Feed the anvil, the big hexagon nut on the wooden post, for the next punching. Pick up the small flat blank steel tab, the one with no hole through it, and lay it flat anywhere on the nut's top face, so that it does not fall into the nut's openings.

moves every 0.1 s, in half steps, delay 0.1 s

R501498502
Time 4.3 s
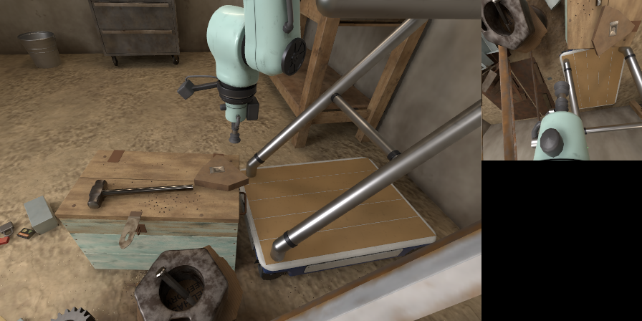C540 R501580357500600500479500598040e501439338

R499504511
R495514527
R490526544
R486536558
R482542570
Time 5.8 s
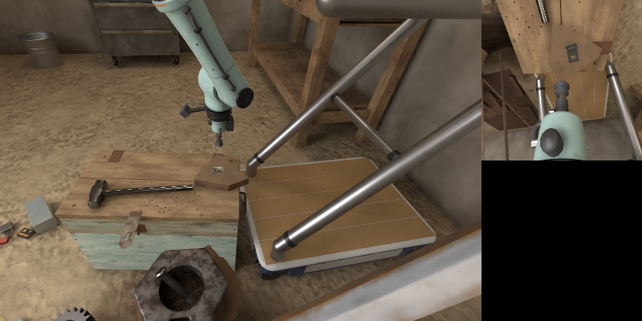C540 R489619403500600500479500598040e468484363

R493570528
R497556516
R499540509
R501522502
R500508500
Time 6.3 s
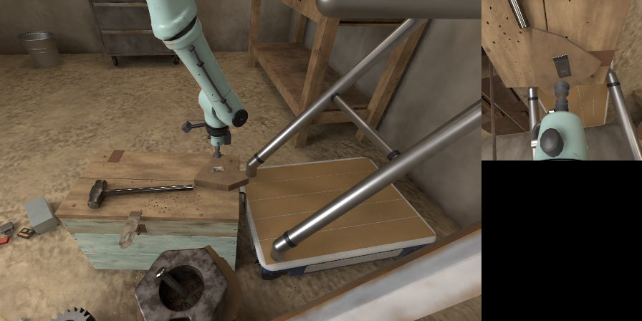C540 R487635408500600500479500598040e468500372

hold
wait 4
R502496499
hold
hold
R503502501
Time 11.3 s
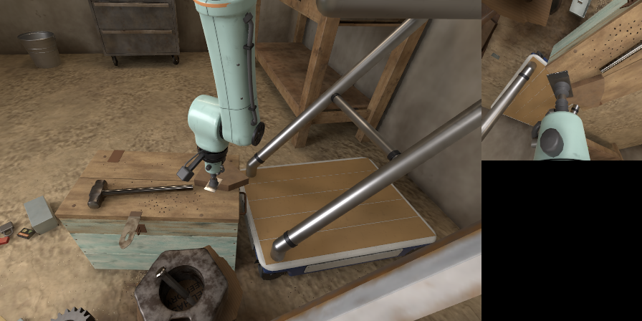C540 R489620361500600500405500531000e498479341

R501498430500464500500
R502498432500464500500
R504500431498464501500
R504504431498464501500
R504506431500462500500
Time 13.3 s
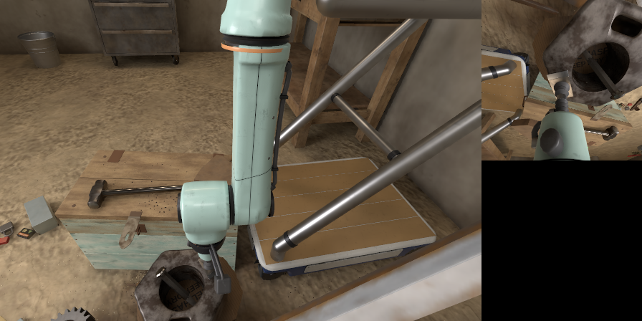C540 R491634316500600500420500441000e509494342

R501522502
R500514500
hold
R500500500
hold
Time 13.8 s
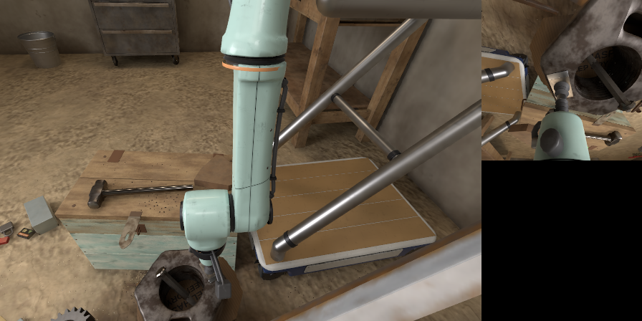C540 R491638316500600500420500440000e509500344

hold
R501500502500500500530
hold
hold
hold
hold
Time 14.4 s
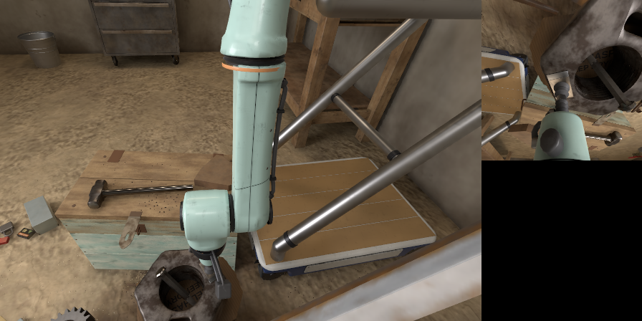C540 R491638316500600500420500440040e509500344

hold
R500494500
R500484500
R500466500
R503444501
R502424499
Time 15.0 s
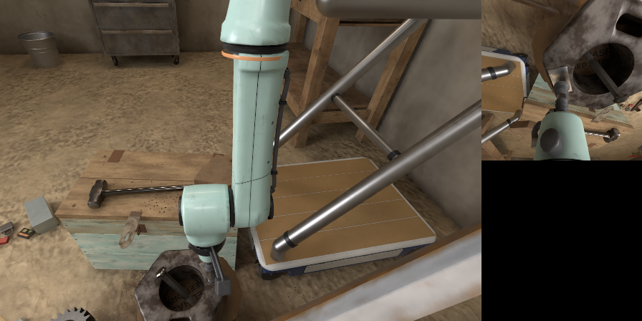C540 R491633316500600499420500441040e509496342

R500410500
R501412502
R503428501
R501452502
R500478500
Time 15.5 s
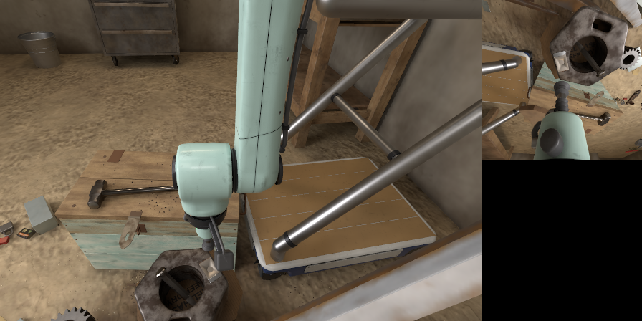C540 R491612316500600499420499440040e510473335

hold
hold
hold
hold
hold
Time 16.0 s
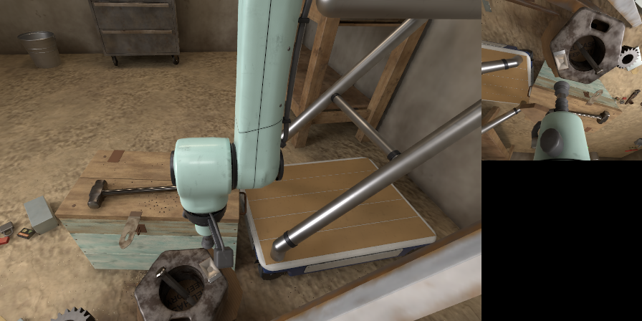C540 R491611316500600500420500440040e510471335

hold
hold
hold
hold
hold
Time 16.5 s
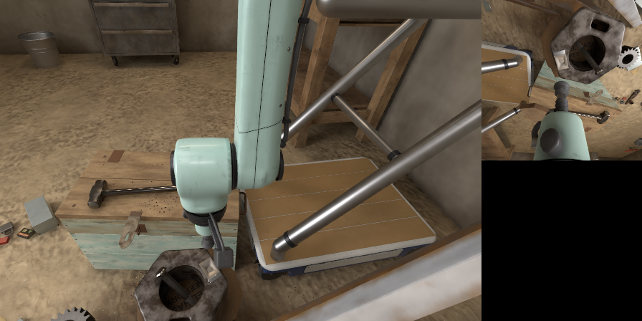C540 R491611316500600500420500440040e510471335

done
